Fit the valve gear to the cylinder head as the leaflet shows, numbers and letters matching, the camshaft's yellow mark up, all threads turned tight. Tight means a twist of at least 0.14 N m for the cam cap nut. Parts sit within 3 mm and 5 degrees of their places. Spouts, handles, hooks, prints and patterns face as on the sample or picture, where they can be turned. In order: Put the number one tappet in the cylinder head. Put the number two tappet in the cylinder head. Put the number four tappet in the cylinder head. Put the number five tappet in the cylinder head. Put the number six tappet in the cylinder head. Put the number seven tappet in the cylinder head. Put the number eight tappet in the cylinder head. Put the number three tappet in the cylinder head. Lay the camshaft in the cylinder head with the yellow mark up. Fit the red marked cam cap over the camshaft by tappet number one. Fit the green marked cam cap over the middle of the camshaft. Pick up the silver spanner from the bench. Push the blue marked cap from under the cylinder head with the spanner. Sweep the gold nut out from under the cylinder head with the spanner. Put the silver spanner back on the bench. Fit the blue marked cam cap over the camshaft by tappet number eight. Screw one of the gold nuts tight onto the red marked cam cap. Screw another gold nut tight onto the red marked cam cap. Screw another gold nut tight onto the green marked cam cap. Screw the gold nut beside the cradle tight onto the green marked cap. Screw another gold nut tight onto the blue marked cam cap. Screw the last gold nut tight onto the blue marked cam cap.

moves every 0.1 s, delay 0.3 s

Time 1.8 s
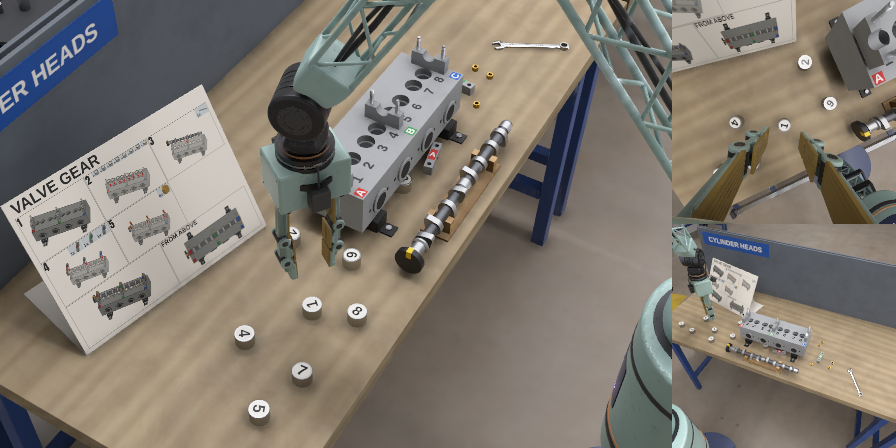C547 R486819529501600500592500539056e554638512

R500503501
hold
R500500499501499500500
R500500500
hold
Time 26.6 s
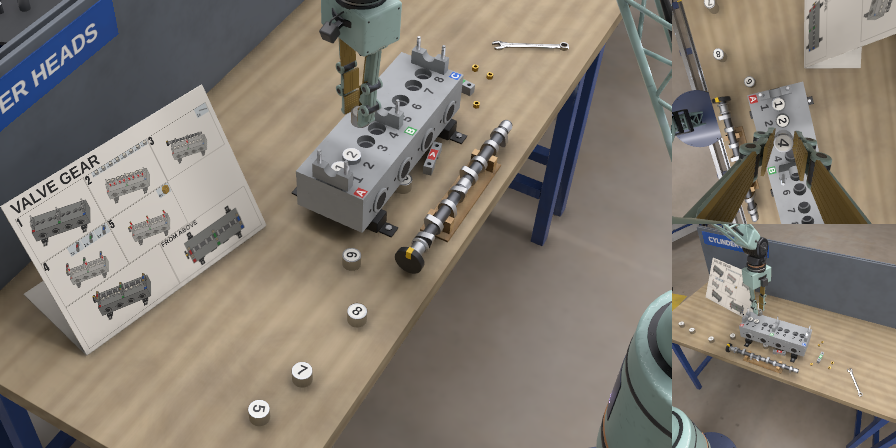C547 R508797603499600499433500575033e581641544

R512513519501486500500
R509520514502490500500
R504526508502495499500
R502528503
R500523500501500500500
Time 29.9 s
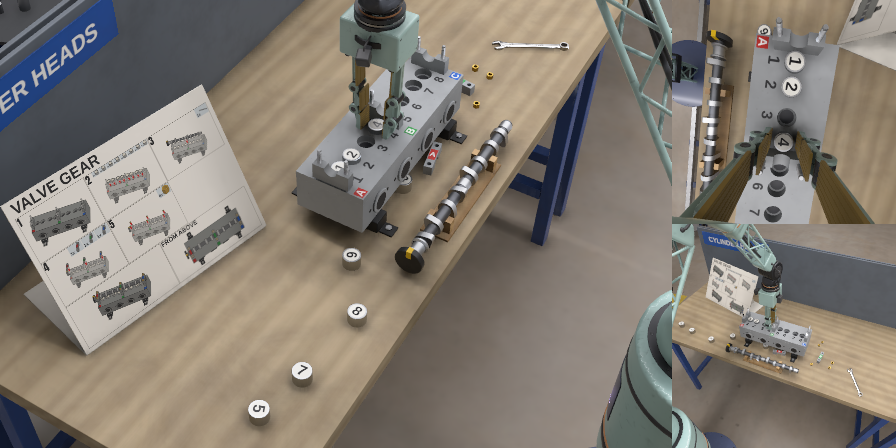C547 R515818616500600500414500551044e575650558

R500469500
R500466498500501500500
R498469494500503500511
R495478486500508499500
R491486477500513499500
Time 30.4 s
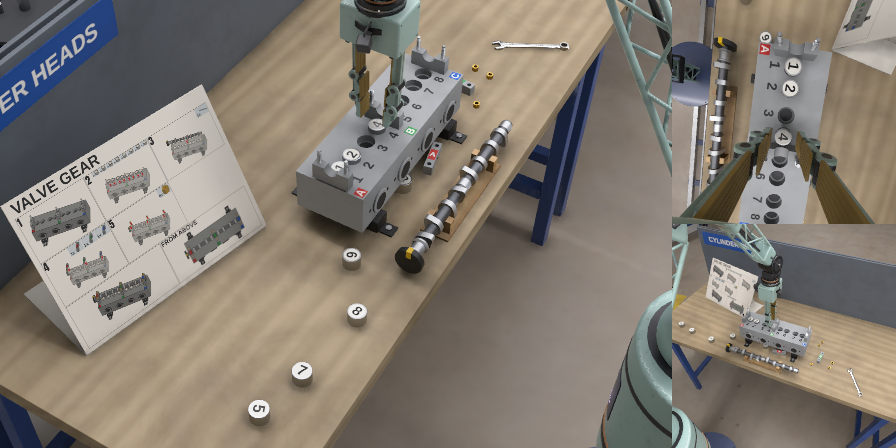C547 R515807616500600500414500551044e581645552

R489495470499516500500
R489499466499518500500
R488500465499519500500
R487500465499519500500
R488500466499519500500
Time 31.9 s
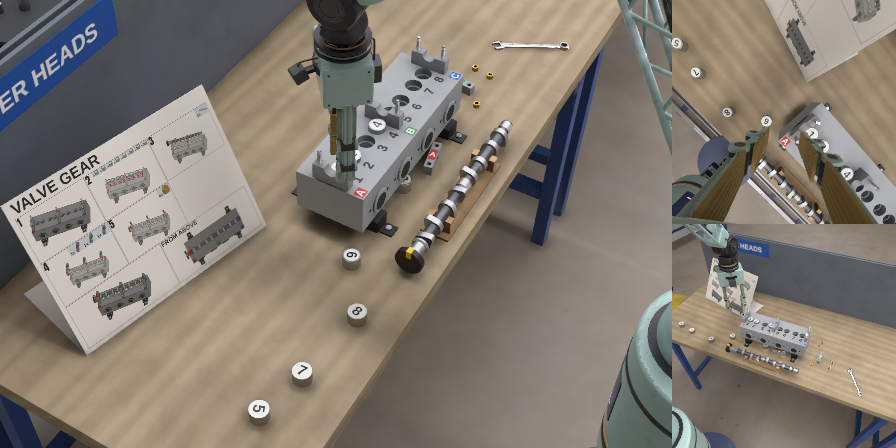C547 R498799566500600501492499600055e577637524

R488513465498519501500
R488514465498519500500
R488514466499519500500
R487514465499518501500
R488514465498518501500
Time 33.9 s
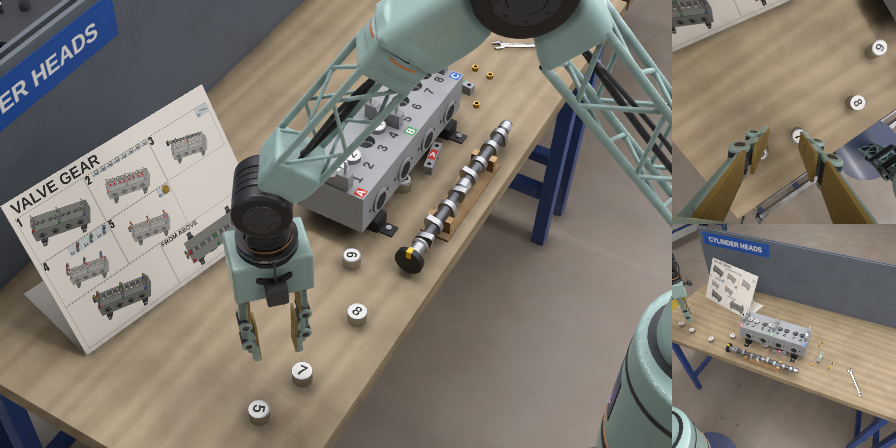C547 R471828490501600501598499519055e544653488

R492519477499512501500
R496517487499508501500
R498513495
R500506500
hold
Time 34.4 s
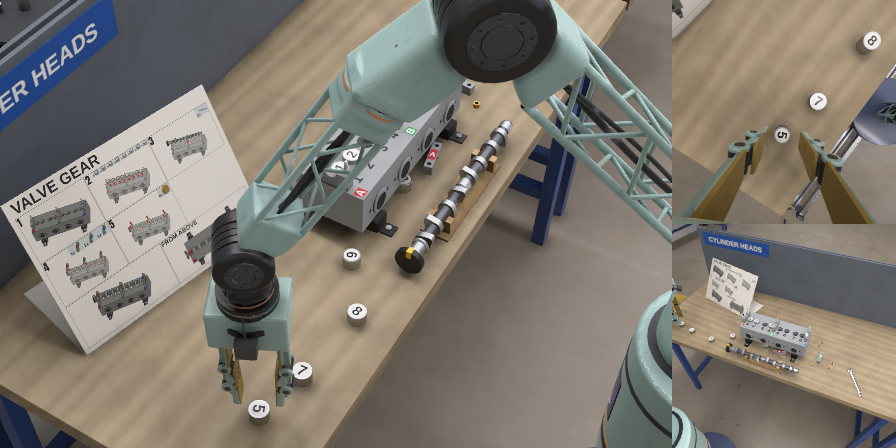C547 R466836475501600501600499491055e538659480

R500500500499500500500
R500500500
hold
hold
R499505500
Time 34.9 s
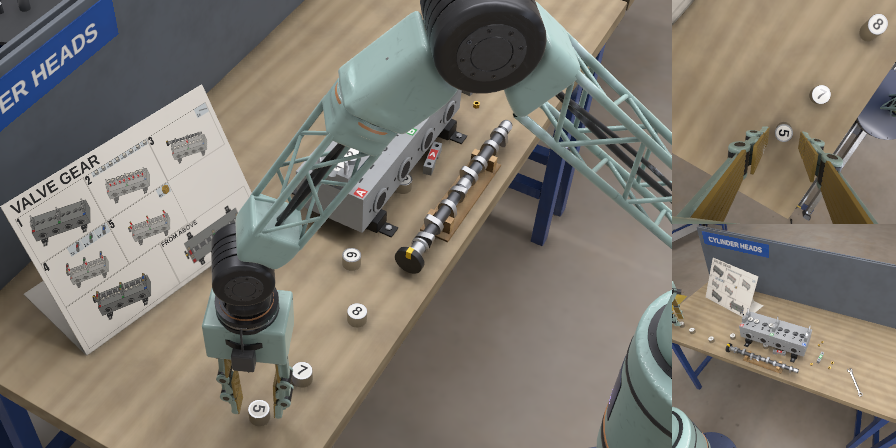C547 R465840474500600500599500488055e536661480

R499510499
R499512499
R500510500500500500460
R500506500500500500460
R500503500500500500460
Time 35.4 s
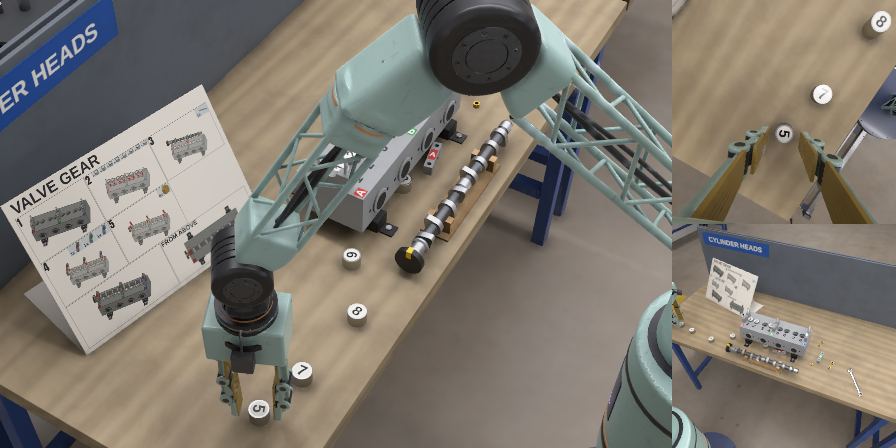C547 R465843474500600500599500488055e534663480

hold
hold
hold
hold
R500500500500500500460
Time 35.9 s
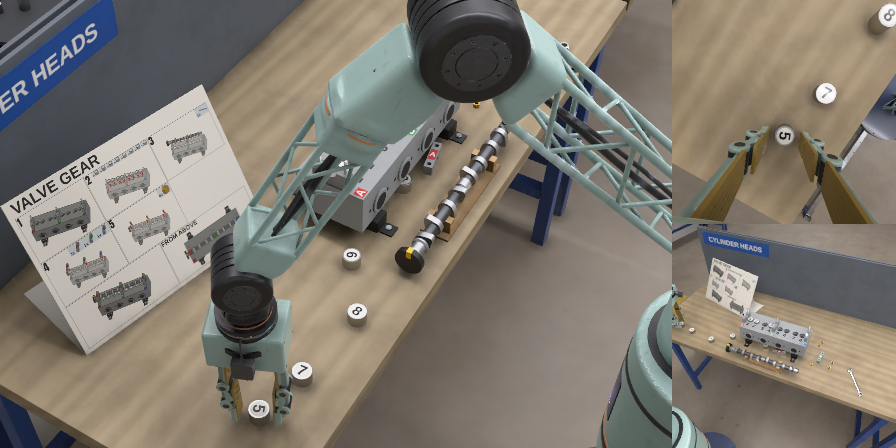C547 R465845474500600500599500488055e533664480

R500500500500500500490
R501500500500500500490
R501500500500500500490
R500500500
hold
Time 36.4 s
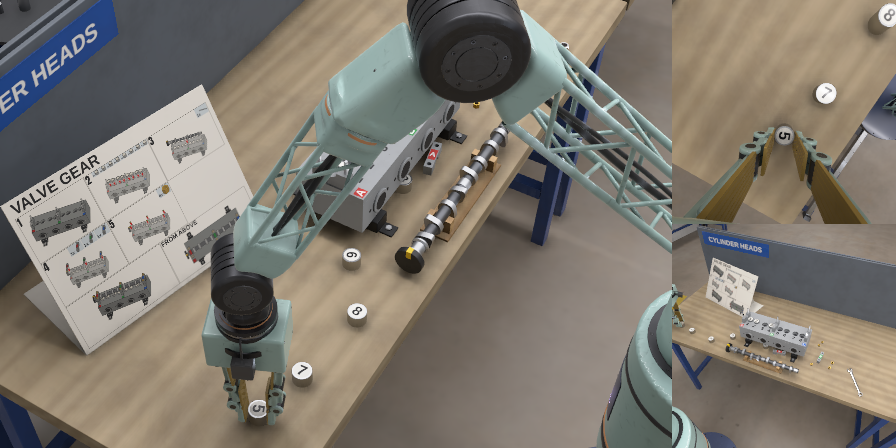C547 R465845474500600500599500488033e533664480

R500496501
R501490503500498501500
R504483510500495501500
R507480518500491500500
R510479528500487499500
R512481534500484499500
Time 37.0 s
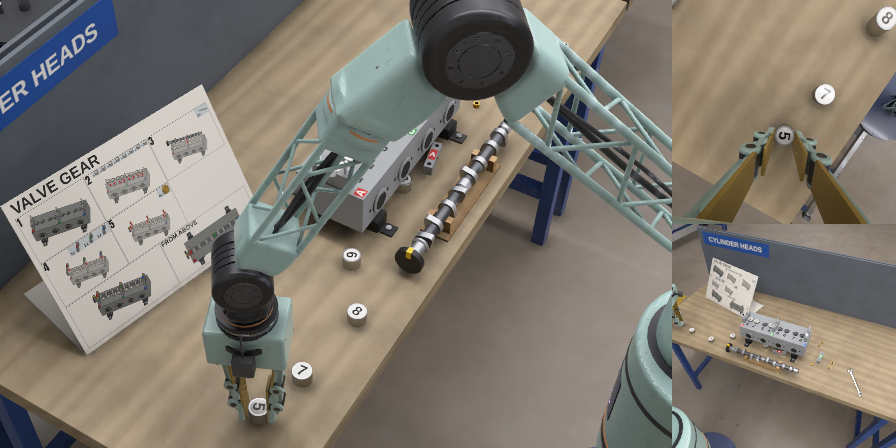C547 R466842475500600500600500490033e536661481

R514482537500482499500
R513482538501481499500
R514481538501481499500
R514482538502481499500
R514482538502481499500
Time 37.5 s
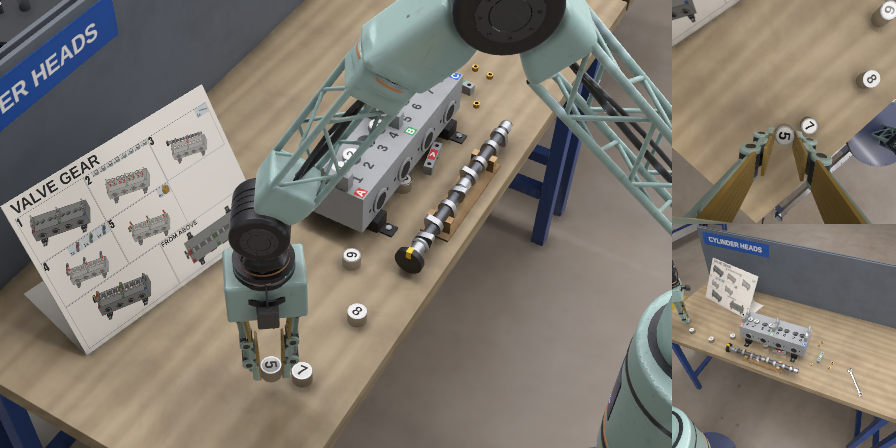C547 R472831491499600499598501519033e545652493

R514482538501482499500
R514482538501482499500
R514482538501481499500
R514482538502481499500
R514482539502481499500
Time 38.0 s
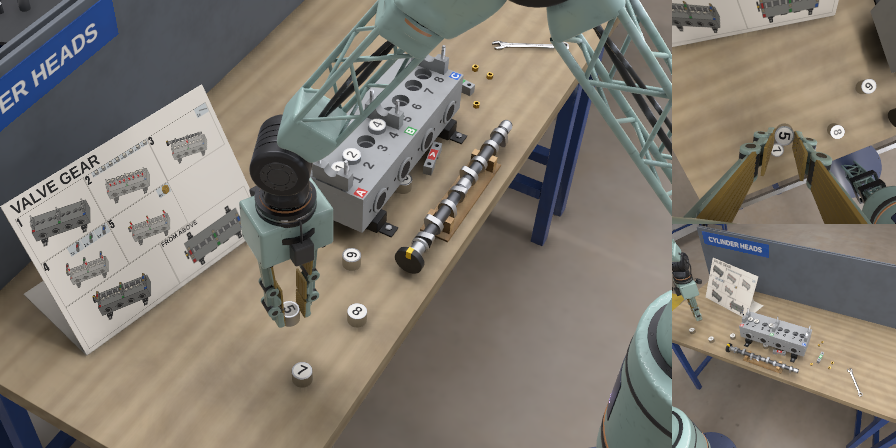C547 R480821512499600499585501552033e556645504

R514482538502481499500
R514482538501481499500
R514482538501482499500
R514482539502482499500
R514482538502481500500
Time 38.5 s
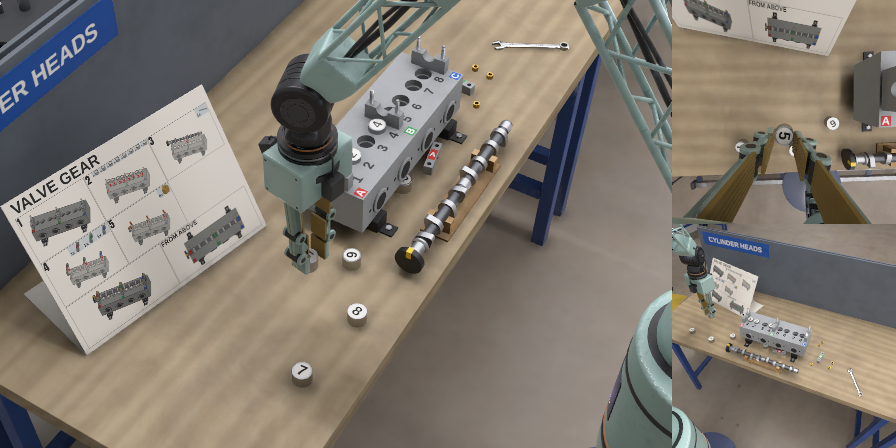C547 R488812533500600499560501580033e567640513

R514482538501481500500
R513481538501482499500
R513483538502482499500
R513485538502481499500
R514487538502481500500
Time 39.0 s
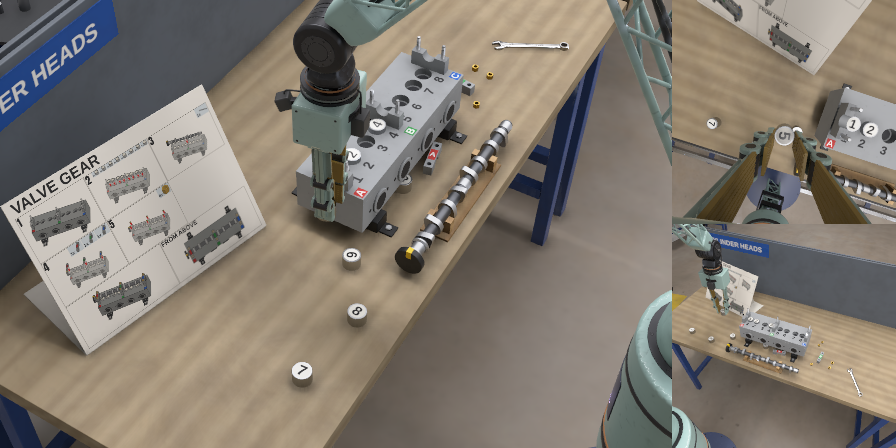C547 R496801554499600498528502596033e577637521

R513491539501481499500
R514495538501482499500
R514499539502482499500
R514499538502481500500
R514500538502481500500
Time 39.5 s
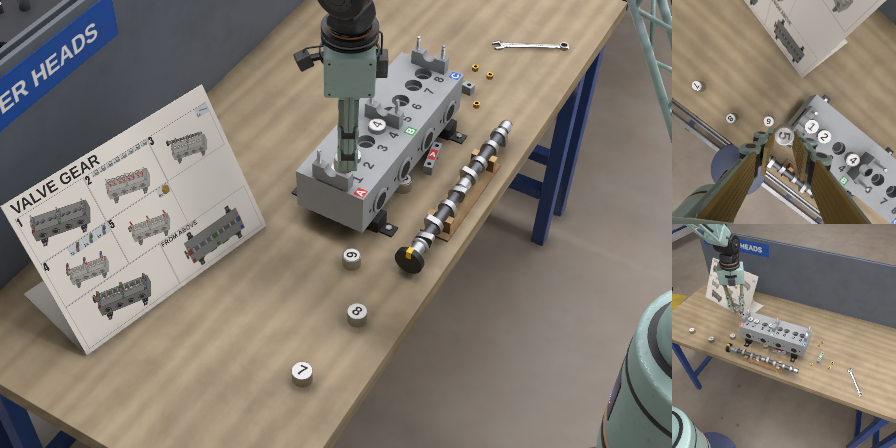C547 R503794575500600498493501600033e582636529

R514501538501482499500
R514500538501482499500
R513500539502481500500
R514500538502481500500
R514500538502481500500
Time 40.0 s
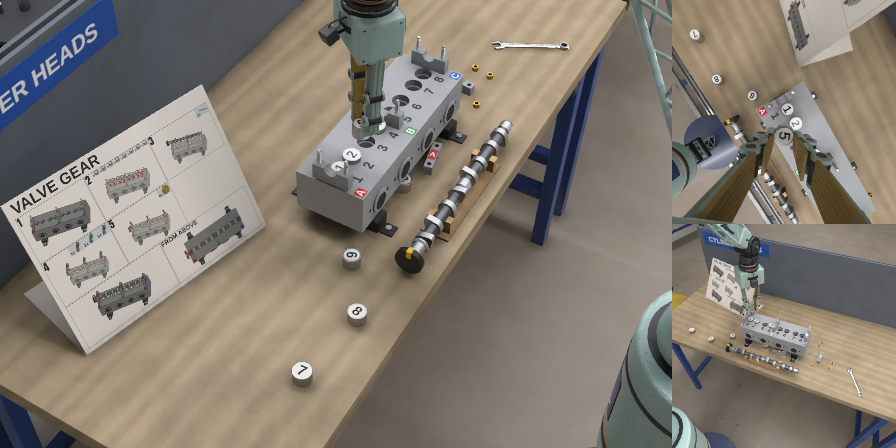C547 R511794596500600498458501591033e585638540

R514501537501482500500
R513501537501482500500
R513504536502483499500
R512509533502484499500
R509519524502488500500
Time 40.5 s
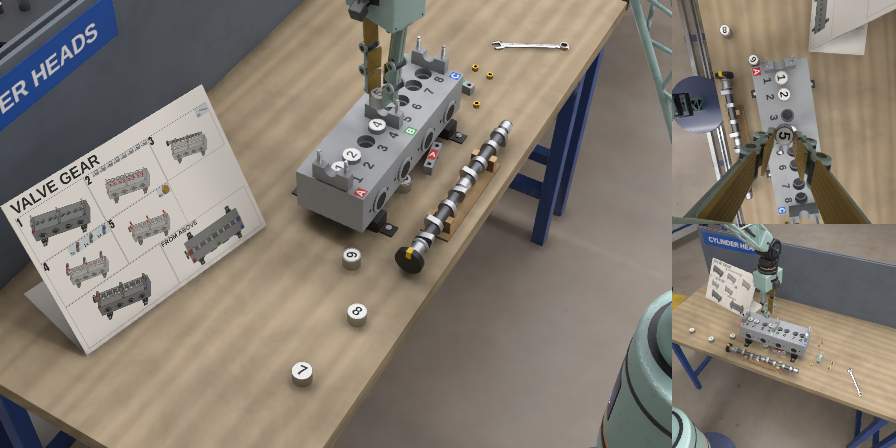C547 R519794616500600498429501570033e587642551

R505528516501492500500
R502532508
R500531502502499500500
R500523499
R500514499
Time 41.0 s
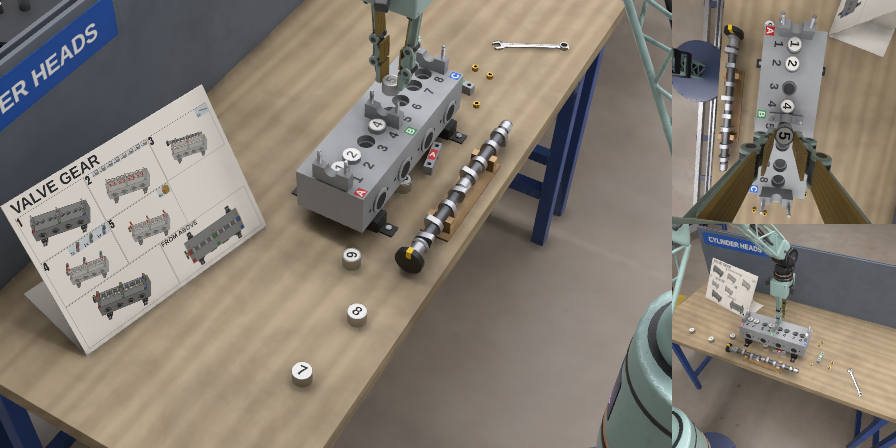C547 R524804630500600499414501551033e584648561

R500506500
hold
R500500499
hold
hold
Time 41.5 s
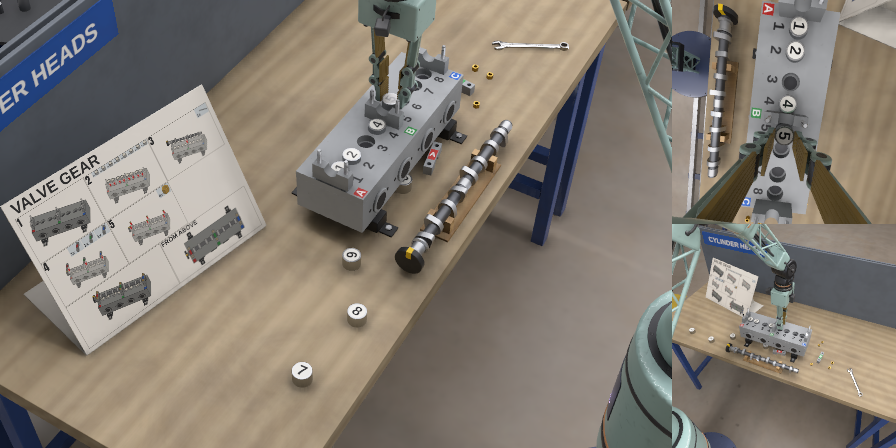C547 R524813630500600500414500551033e582650563

R500503500
R500506499
R500508499
R500507500
R500507500
R500507500
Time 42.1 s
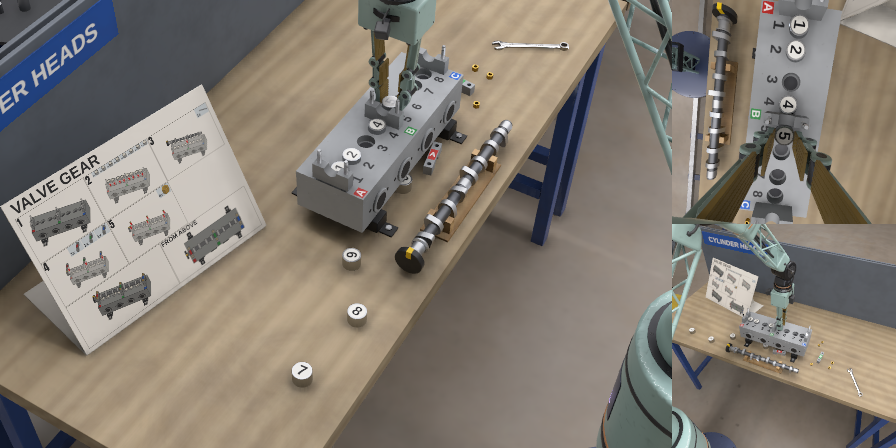C547 R524815630500600500414500551033e581651564

R500507500
R500506500
R500503500
hold
hold
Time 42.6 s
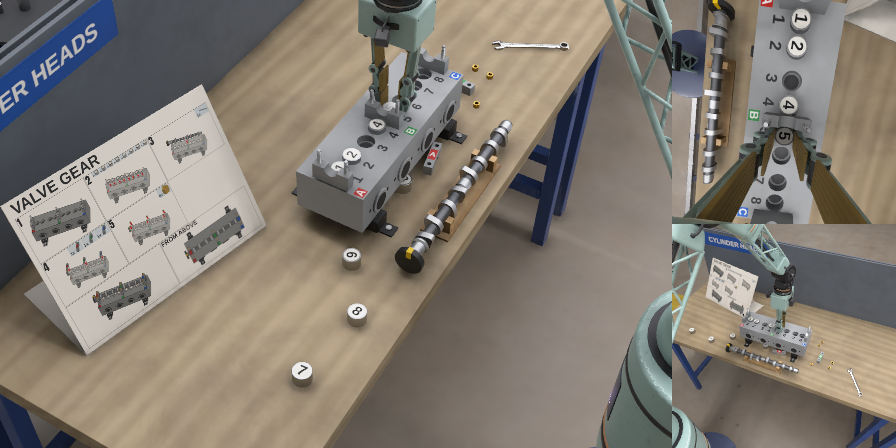C547 R524819630500600500414500551033e580652565

R500500500500500500511
R500499500
hold
hold
hold
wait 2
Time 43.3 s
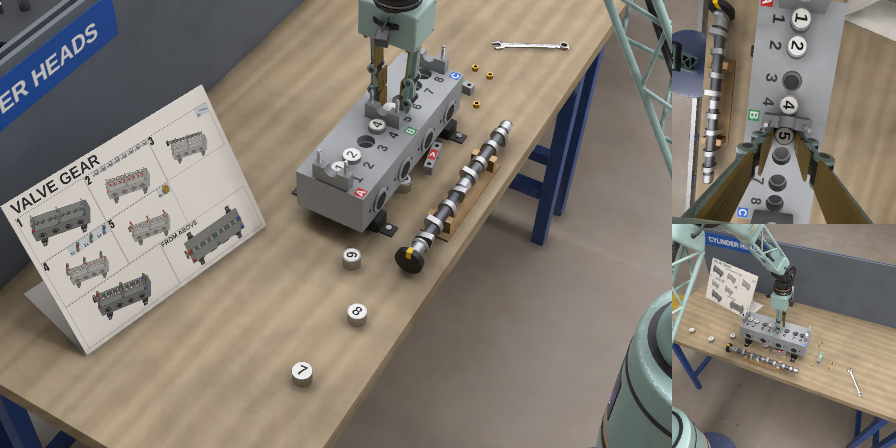C547 R524818630500600500414500551044e580652565

R500495500
R500488500
R500478500
R500472500
R500466500
R500463499500500500511
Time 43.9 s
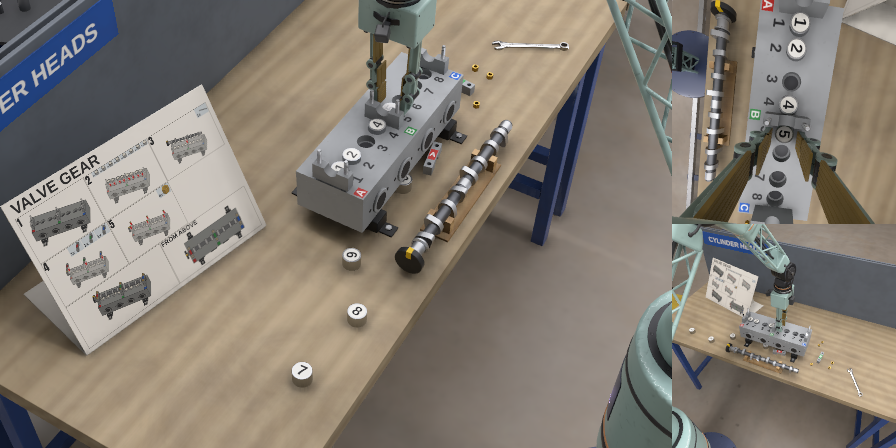C547 R524813630500600500414500551044e582650563

R498467493499499500500
R496474485499497500500
R492484473500495499500
R489492461500493499500
R486500452499491500500
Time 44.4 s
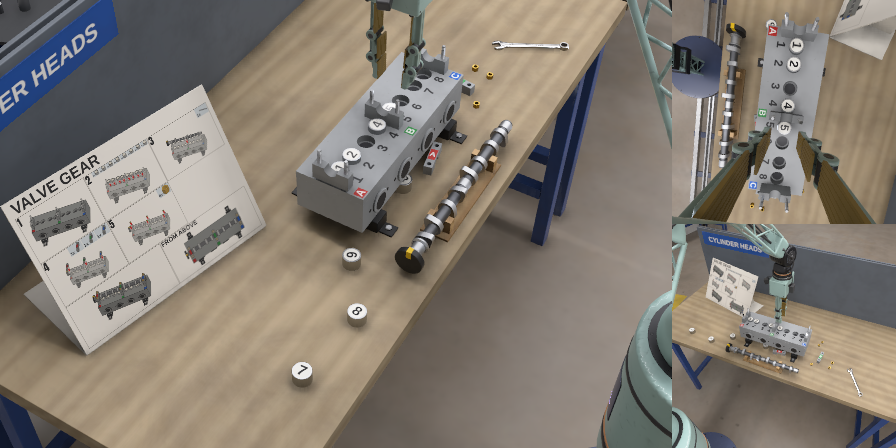C547 R523796627499600500413499549055e588643554

R486503448499490500500
R486503447499490500500
R485503447499490500500
R486503447498490500500
R486504447498490500500
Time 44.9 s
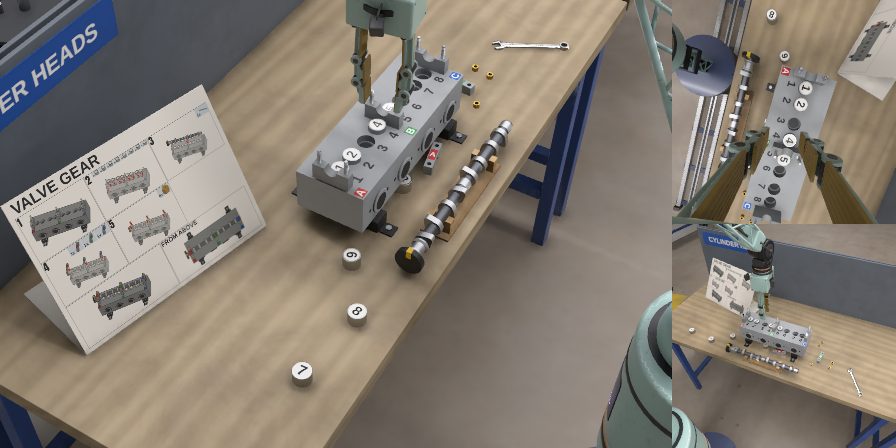C547 R516795601500600502406499535055e587637540

R486507449498491500500
R487512453498491500500
R489524461497492500500
R491534469497494501500
R493545477498496501500
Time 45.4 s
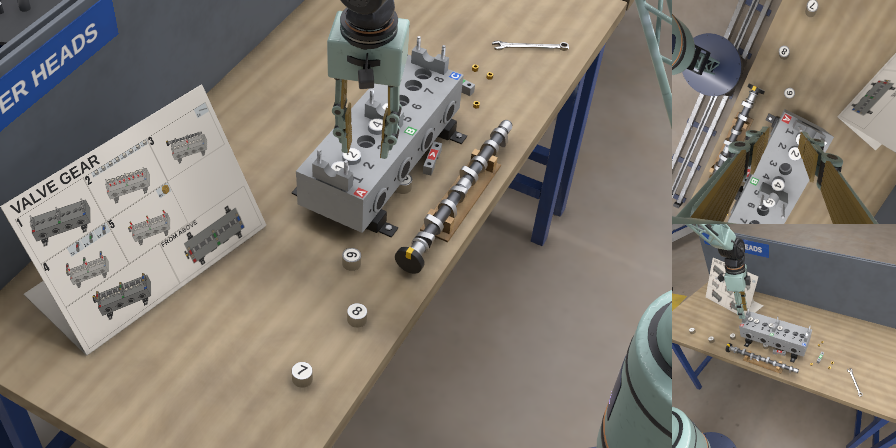C547 R508798573501600502401500517055e583635527

R495550481498497501500
R496552484498497501500
R497550486499497501500
R498544490
R498538494
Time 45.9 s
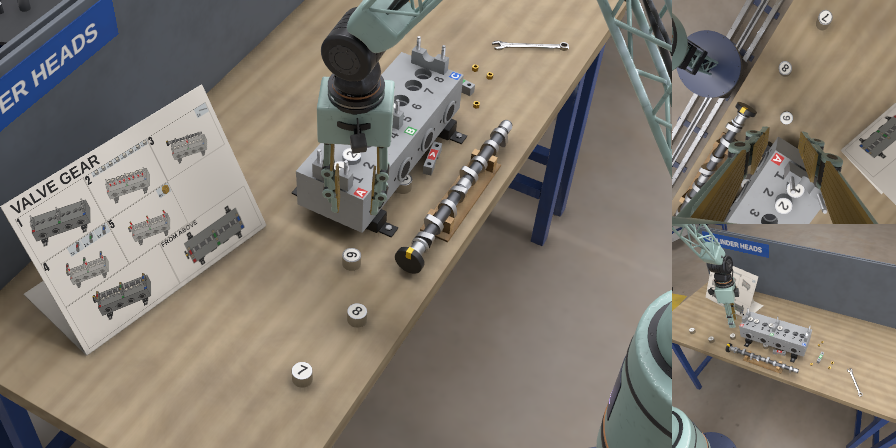C547 R505822560501600500400501509055e568643528

R499526498
R500515499
R501506500
hold
hold
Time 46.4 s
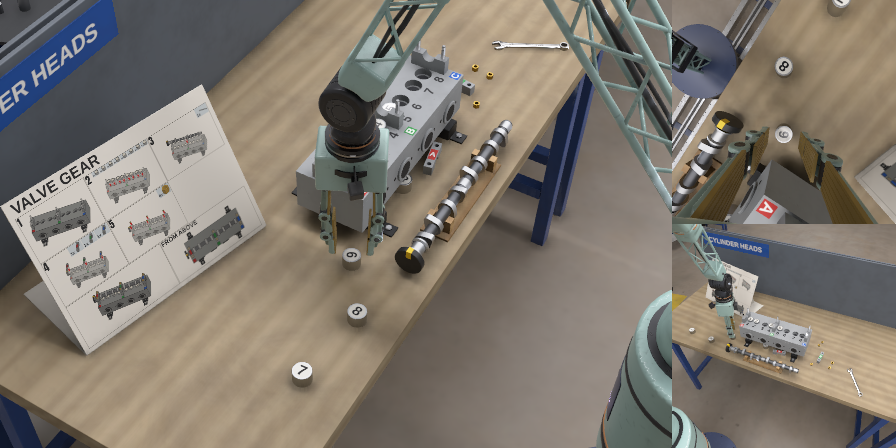C547 R504839557500600500400500507055e556652532

hold
R500505499
R500510499
R499513499
R500511500500499500460
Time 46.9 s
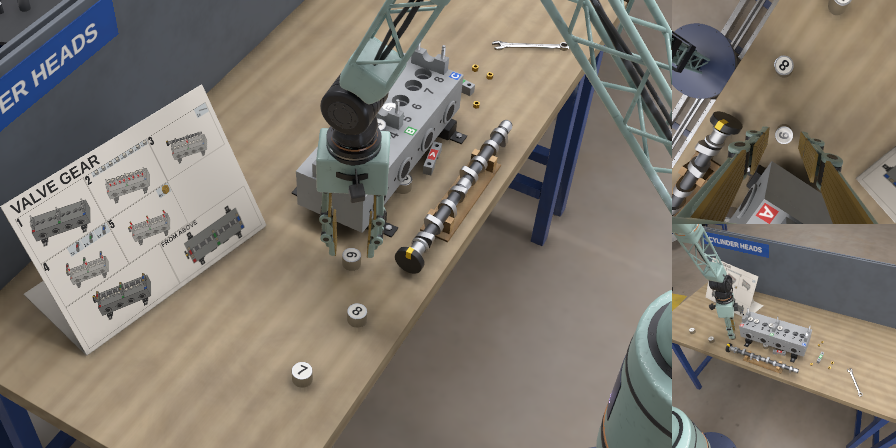C547 R504840557500600500400500507055e555652533

R500507500500499500460
R500503500500500500460
hold
R500500500500500500460
R500500500500500500490
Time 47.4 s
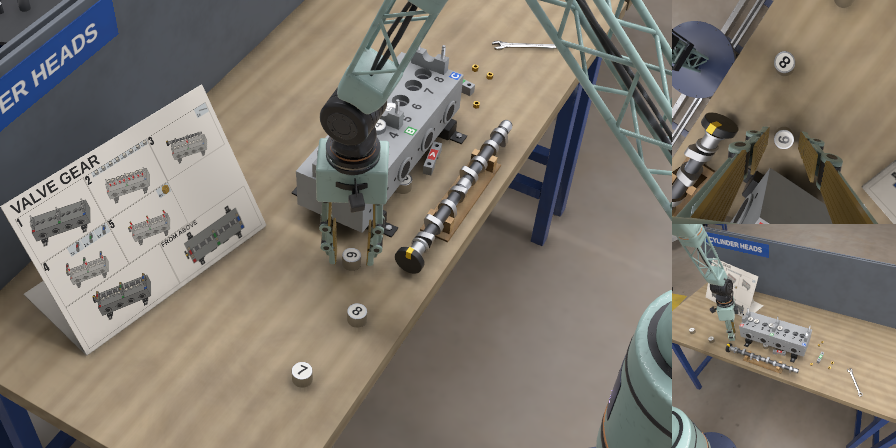C547 R504845557500600500400500506050e552655534

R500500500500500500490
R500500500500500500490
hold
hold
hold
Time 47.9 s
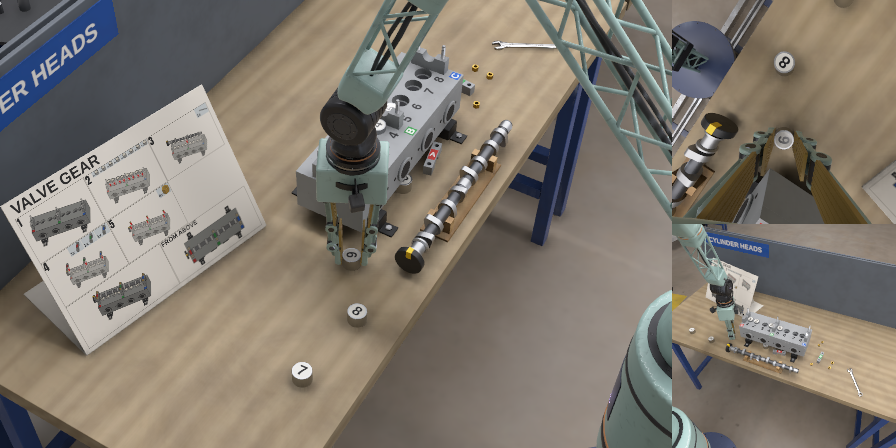C547 R504845557500600500400500506033e552655534

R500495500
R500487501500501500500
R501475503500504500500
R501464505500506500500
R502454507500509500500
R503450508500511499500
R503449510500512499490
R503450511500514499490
